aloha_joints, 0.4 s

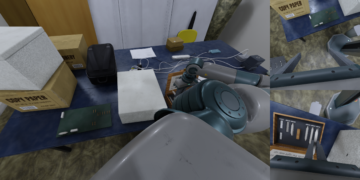R joints 108 128 -120 137 -109 87 38, 178 -552 869, -1 1 -100, 43 90 0, 12. L joints 108 94 -83 136 108 -90 -1, 372 414 1114, 21 -22 -95, -71 -70 0, 128. Torso joints 731. Base. Head -45 52. Camera 104 -53 1449, 44 -44 -78, -70 -71 0
[1.878, 1.649, -1.451, 2.375, 1.877, -1.573, -0.020, 1.00, 1.880, 2.235, -2.102, 2.388, -1.898, 1.523, 0.660, 0.09, 0.731, 0.000, 0.000, 0.000, -0.779, 0.901]

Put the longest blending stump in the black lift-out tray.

[1.877, 1.649, -1.452, 2.375, 1.876, -1.572, -0.020, 1.00, 1.909, 2.245, -2.232, 2.368, -1.998, 1.456, 0.719, 0.07, 0.731, 0.000, 0.000, 0.000, -0.776, 0.899]
